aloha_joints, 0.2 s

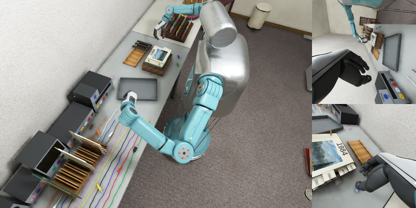R joints 50 83 -59 78 117 -57 -33, 422 -505 136, -24 21 -95, 93 34 -16, 28, tips 15 25 125, 24 68 126, 6 68 126. L joints 27 62 -3 107 114 -71 -94, 469 290 301, 61 -32 -73, 25 95 -21, 15, tips 15 -32 124, 24 -62 125, 6 -62 125. Torso joints 327. Base. Camera 227 810 1110, 7 -55 -83, -98 -21 5
[0.469, 1.077, -0.045, 1.876, 1.995, -1.241, -1.640, 0.16, 0.015, -0.032, 0.124, 0.024, -0.062, 0.125, 0.006, -0.062, 0.125, 0.876, 1.448, -1.037, 1.360, 2.049, -0.989, -0.569, 0.29, 0.015, 0.025, 0.125, 0.024, 0.068, 0.126, 0.006, 0.068, 0.126, 0.327, 0.000, 0.000, 0.000]

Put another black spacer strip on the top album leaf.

[0.469, 1.077, -0.045, 1.876, 1.995, -1.241, -1.639, 0.15, 0.015, -0.032, 0.124, 0.024, -0.062, 0.125, 0.006, -0.062, 0.125, 0.863, 1.436, -1.018, 1.331, 2.090, -1.005, -0.773, 0.29, 0.015, 0.025, 0.125, 0.024, 0.068, 0.126, 0.006, 0.068, 0.126, 0.327, 0.000, 0.000, 0.000]
